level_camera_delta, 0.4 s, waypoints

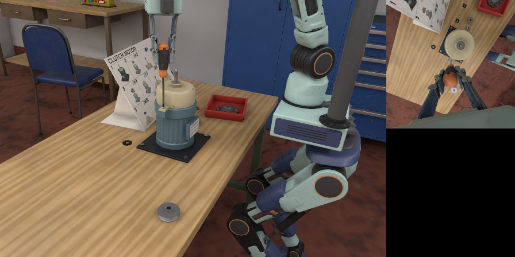R -77 267 961, -1 100 1, 95 0 30, 31. Base. Camera 606, 2 46 89, 100 -4 0

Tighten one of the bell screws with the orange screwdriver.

R499497500500502499492 B500500500
